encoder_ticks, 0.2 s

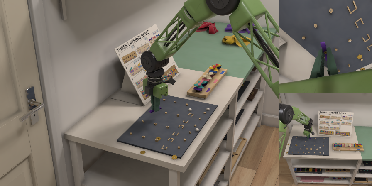R joints -7 40 99 1 41 97, 872 108 52, 0 1 -100, -100 -1 0, 10. Torso joints 533. Base. Camera -325 1056 910, 72 -52 -45, -60 -80 -3
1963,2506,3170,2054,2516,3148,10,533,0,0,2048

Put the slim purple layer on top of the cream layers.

2004,2509,3153,2048,2532,3081,0,533,0,0,2048
